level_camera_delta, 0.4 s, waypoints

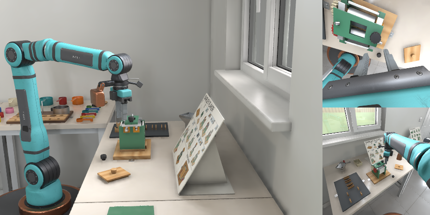R -177 416 1544, -1 100 1, 54 1 -84, 39. Camera 586, 0 24 97, 100 2 0

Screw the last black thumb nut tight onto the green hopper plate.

R473528485499431500504
